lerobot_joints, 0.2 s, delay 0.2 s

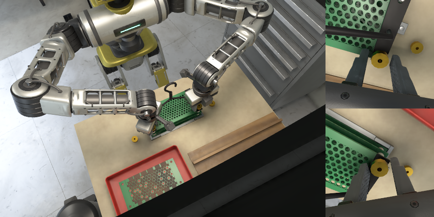R joints 112 24 -114 104 107 -72 30, 410 -68 82, -1 0 -100, 68 -73 -1, 34. L joints 95 39 -94 110 93 -88 -105, 410 130 83, 1 0 -100, -9 100 0, 34. Torso joints 348. Base. Camera 705 -120 850, -41 14 -90, 43 90 -5
{"right_j1.pos": 111.8, "right_j2.pos": 24.1, "right_j3.pos": -113.7, "right_j4.pos": 103.8, "right_j5.pos": 107.2, "right_j6.pos": -72.0, "right_j7.pos": 29.8, "right_grip.pos": 31, "left_j1.pos": 95.2, "left_j2.pos": 39.1, "left_j3.pos": -93.7, "left_j4.pos": 109.6, "left_j5.pos": 93.3, "left_j6.pos": -88.0, "left_j7.pos": -104.6, "left_grip.pos": 31, "t1.pos": 348.2, "forward.pos": 0.0, "left.pos": 0.0, "turn_left.pos": 0.0}

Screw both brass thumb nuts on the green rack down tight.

{"right_j1.pos": 108.6, "right_j2.pos": 25.0, "right_j3.pos": -109.6, "right_j4.pos": 103.7, "right_j5.pos": 104.5, "right_j6.pos": -75.5, "right_j7.pos": -24.2, "right_grip.pos": 31, "left_j1.pos": 95.9, "left_j2.pos": 39.1, "left_j3.pos": -94.6, "left_j4.pos": 109.7, "left_j5.pos": 93.7, "left_j6.pos": -87.4, "left_j7.pos": -49.5, "left_grip.pos": 31, "t1.pos": 348.5, "forward.pos": -0.1, "left.pos": 0.0, "turn_left.pos": 0.0}
